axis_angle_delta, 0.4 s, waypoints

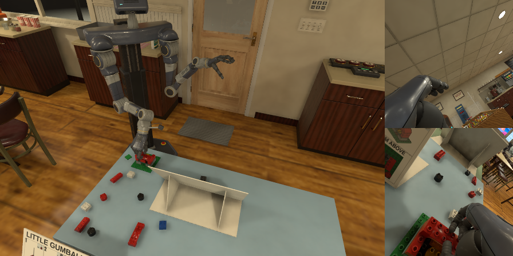R 518 -194 65, 0 1 -100, 65 -76 -1, 8, tips 18 31 106, 18 63 107, 6 45 63, -10 43 56, -21 42 51. L 465 390 448, 90 24 -37, -36 -10 -93, 96, tips 15 12 123, 21 -106 124, 4 -106 125, -13 -107 122, -28 -104 102. Base. Camera 1397 -430 955, -67 43 -61, 52 85 3

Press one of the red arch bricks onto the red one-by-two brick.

right position: 0.0 0.0 0.2; rotation: 0.02 1.00 0.09 0.8; gripper: 1.2; thumb: 0.0 -0.3 0.0; index: 0.0 0.3 0.0; middle: 0.0 -0.1 0.0; ring: 0.0 0.0 0.1; little: 0.0 0.0 0.0
left position: 0.2 -0.1 0.0; rotation: 0.41 0.91 0.07 0.1
base: 0.0 0.0 0.0
